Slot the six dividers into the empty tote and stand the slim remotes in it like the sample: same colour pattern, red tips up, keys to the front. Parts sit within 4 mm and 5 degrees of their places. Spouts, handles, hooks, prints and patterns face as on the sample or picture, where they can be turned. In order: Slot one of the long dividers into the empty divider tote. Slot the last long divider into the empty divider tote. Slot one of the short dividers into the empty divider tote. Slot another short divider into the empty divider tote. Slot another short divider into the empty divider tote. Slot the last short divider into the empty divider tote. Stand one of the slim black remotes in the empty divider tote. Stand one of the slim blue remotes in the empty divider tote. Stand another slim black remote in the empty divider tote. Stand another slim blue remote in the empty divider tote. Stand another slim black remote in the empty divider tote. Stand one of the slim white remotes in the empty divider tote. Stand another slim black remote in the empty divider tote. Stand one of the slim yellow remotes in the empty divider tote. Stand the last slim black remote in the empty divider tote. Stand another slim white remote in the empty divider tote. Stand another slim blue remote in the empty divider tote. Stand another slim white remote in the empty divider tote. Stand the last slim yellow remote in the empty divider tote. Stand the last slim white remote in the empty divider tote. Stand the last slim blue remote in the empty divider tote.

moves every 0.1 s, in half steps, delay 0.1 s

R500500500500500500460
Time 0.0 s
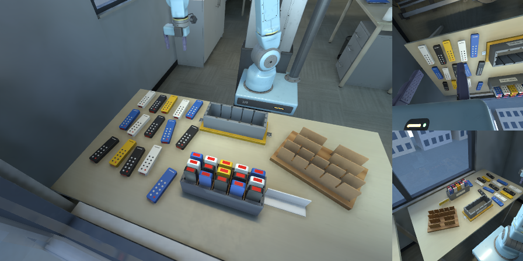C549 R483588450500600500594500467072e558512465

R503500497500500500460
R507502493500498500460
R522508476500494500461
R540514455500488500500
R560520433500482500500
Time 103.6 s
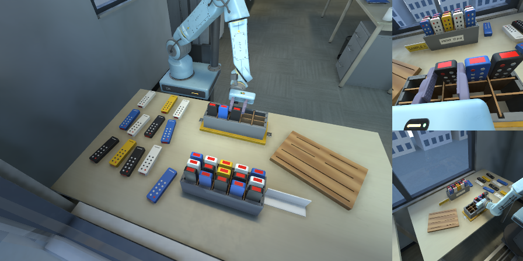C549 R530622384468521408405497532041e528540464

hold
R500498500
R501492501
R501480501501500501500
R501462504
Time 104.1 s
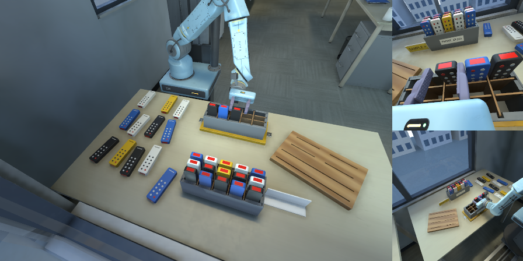C549 R531621384468521408405497532050e527540465

R496452504503500497500
R486458503507500496500
R469478497514498492500
R448504489524496485500
R428520486533496476500
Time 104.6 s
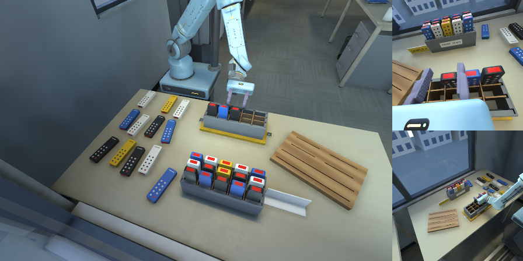C549 R526612384470530409405499531050e518531469

R420528486537496472500
R418528488537494472500
R418530485539494471500
R422528486536494471500
R427526488536492471500
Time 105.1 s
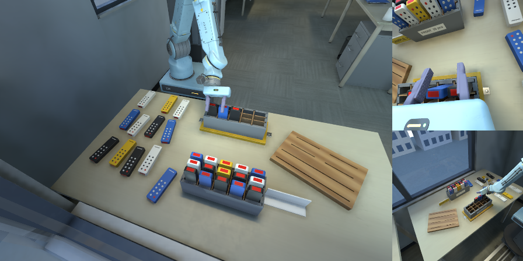C549 R505620380486564425405513528050e496523465

R428524489536492474500
R431524489534490475500
R436522489533488476500
R435520491533488479500e483516469
R441520494533488485500
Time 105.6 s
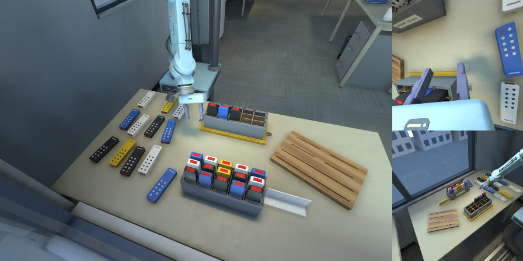C549 R486626377509585448407526526050e481523459

R435522494535488491500
R435522494538486493500
R434522495541484499500
R435522494542484503500
R436520492544484510500
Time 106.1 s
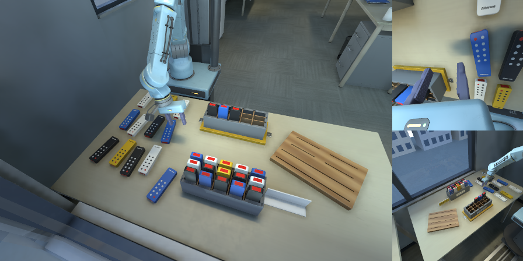C549 R468632375519597482406523523050e478531446

R441520491542486515500
R449520491537488517500
R461526491529490516500
R475536494521494513500
R486542497513496507500
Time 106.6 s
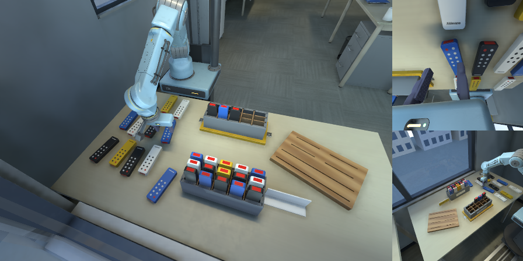C549 R454638373506598517402503517050e477546431

R496532499
R500516500
R500506500
hold
hold
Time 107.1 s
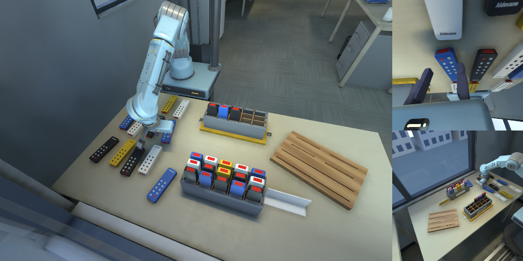C549 R453644372504598521401500516050e477552426

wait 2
R501504499
R501508499499500501500
R501520499
R501528499
R504534499
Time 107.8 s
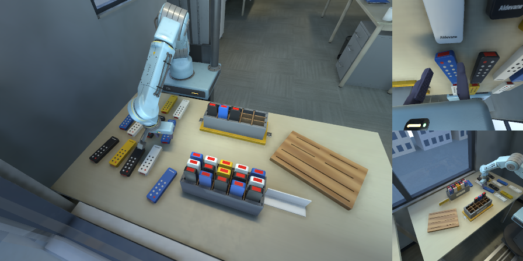C549 R453647372503598520401500516050e477553426

R504534499
R504522499
R503512500500500500460
R503502500500500500460
R500500500500500500460
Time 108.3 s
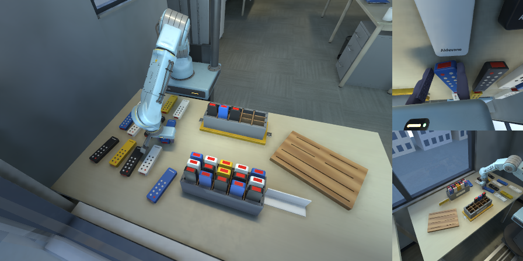C549 R454653372503598520401500516042e478557423

R500498500500500500460
hold
hold
hold
R500494500
R503486500499498499500
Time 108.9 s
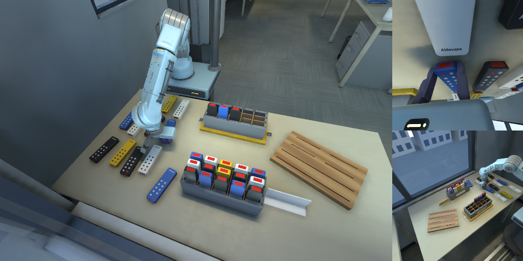C549 R454653372503598520401500516039e478557423

R516466502494498497500
R532442505489498494500
R556418509480498488500
R575404511472496485500
R585396512468494484500e510408591
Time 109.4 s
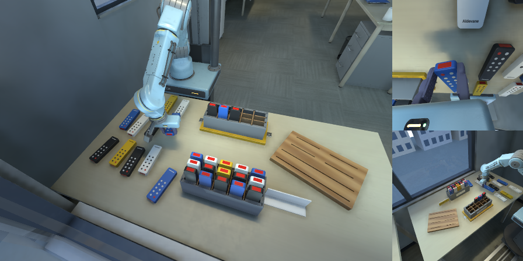C549 R463638373509599508401508514039e480546431

R588396512465496484500e504414596
R588396512463496485500e504422599
R588398512462496487500
R588406512461498488500
R586420514459500490500
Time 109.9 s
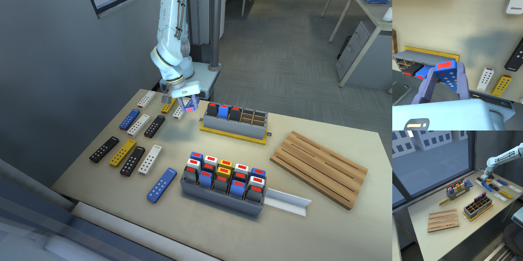C549 R487610377522594475403524504039e482524457

R586440511458502494500
R580462511460502497500
R578476511459504498500
R572482511460506499500
R569482511460510502500
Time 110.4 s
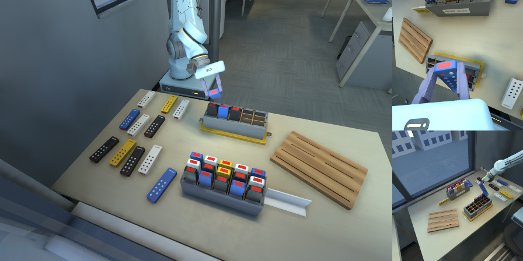C549 R509598380525577441404528496039e484515476

R568482509462510504500
R565482509463512508500
R559484509465514509500e548506515
R561484511463520514500e556512512
R555486511464526518500
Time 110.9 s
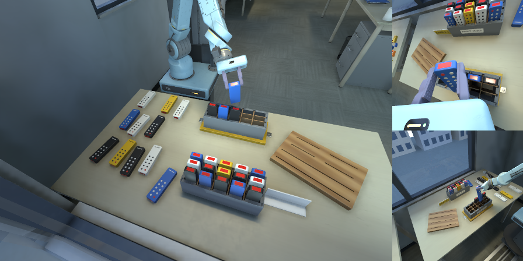C549 R527593383513553416402521498039e492515482

R556488512467530521500
R555488513471532522500
R548490509474532522500
R541492505479530518500
R527504496484524513500
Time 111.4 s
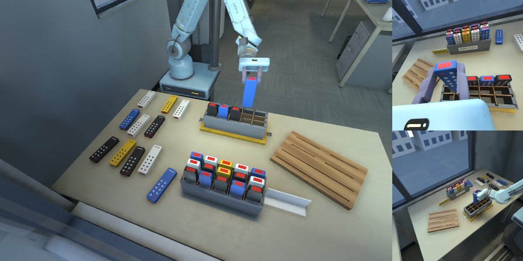C549 R540590386479528406403504523039e514522484

R514518486489516508500
R502534476
R495542474499502501500
R493536479
R496522487
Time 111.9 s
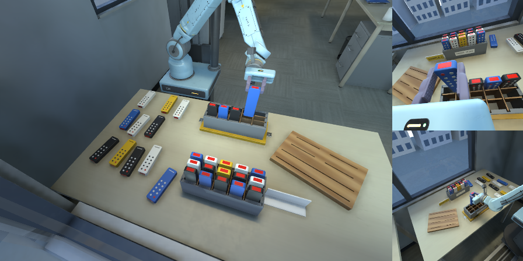C549 R542597381468521407405500533039e527532480

R497510494
hold
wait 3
R500500500501500501500
hold
R499506499501500504500
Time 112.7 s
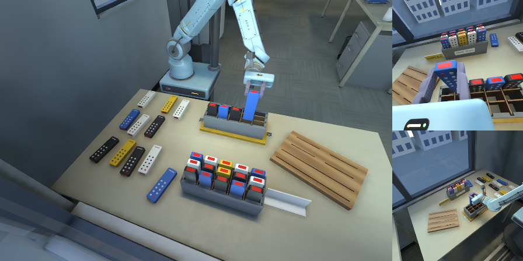C549 R542600380468521407405500532039e528534478

R499514499501502504500
R499526499
R500538500
R500550500
R500558500
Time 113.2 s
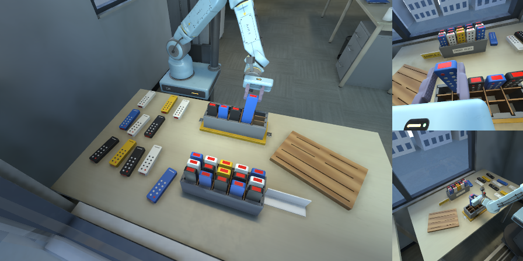C549 R542605380467521408406498533039e531537477

R500558500
R500556500
R500546500
R500534500
R500520500
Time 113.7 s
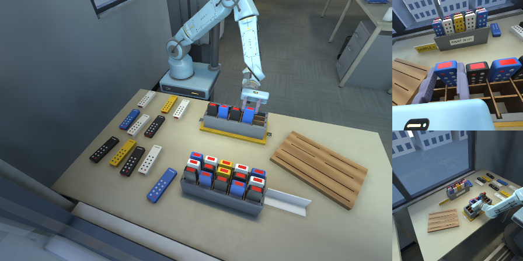C549 R542620379467521408406498533039e538545472

R500510500
hold
hold
R500500500501500501511
hold
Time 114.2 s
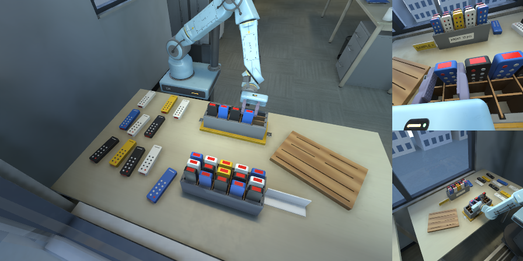C549 R542622379467521408406498533039e539547471

R500500500
hold
hold
R500494500
R501484501
R501466504
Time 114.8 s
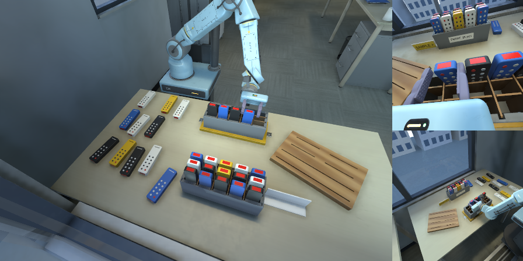C549 R542622379467521408406497533050e539547471

R500452506
R490454504504496499500
R477466503511494494500
R455490499521490490500
R434510498530488485500
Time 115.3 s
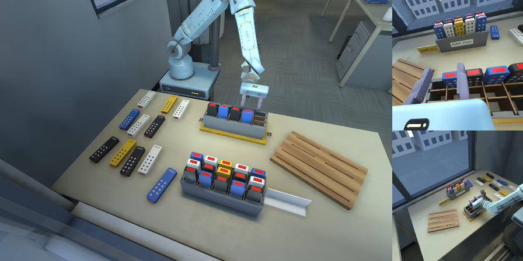C549 R540612381470525408405498531050e531538475

R415522496536488479500
R409526499540488475500
R402526500541492474500
R401526502539496474500
R401526502539498474500
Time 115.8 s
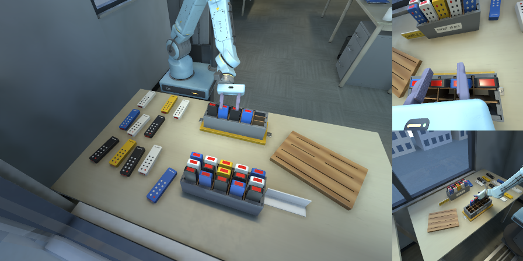C549 R518617380487558419403508521050e507525469

R401526502537498475500
R398524502537500478500
R398524502538502479500
R401524502540504481500e478510469
R398524502540504484500
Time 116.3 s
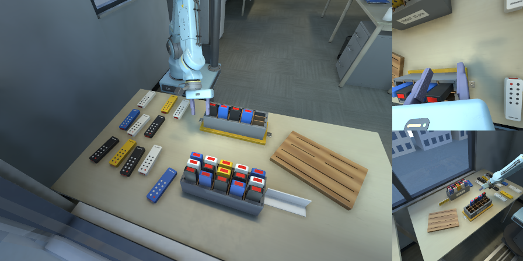C549 R490624381503583445406521526050e488521463

R394524503541502488500
R397524506541500491500
R397524506541500493500
R395522504541500496500
R398520504541498502500
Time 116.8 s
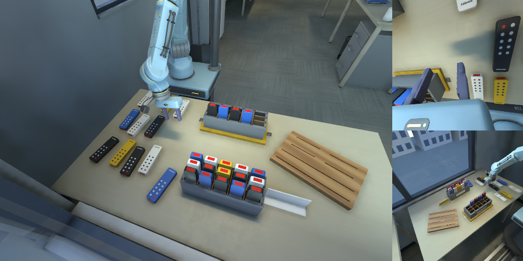C549 R462630381512597479409520536050e480529449

R401520504540498503500
R412522505535498505500
R424524505531496506500
R450534504523496506500
R469542502513498504500
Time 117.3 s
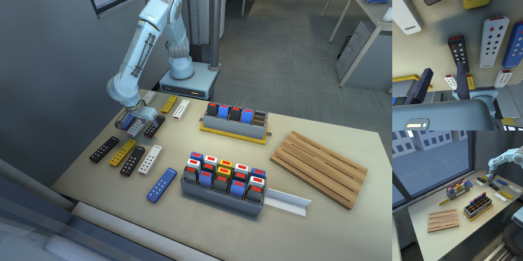C549 R437636382509599513408504539050e471543433

R484536501506500503500
R494520500
R500508500
R501502499
hold
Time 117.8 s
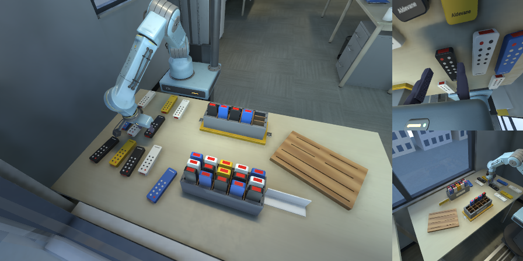C549 R433643383507598519408499538050e469549428

hold
hold
R501504501
R501508501
R503520500500500497500
R503532500
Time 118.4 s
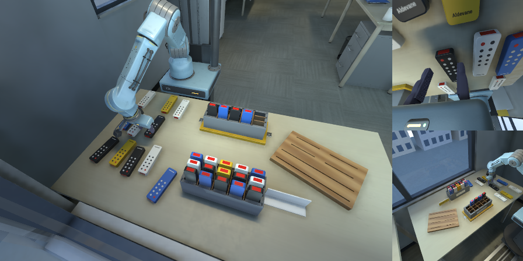C549 R433644383507598519408500538050e469550428

R503538500
R504536499
R504524499
R504514499500500500460
R501504499500498500460
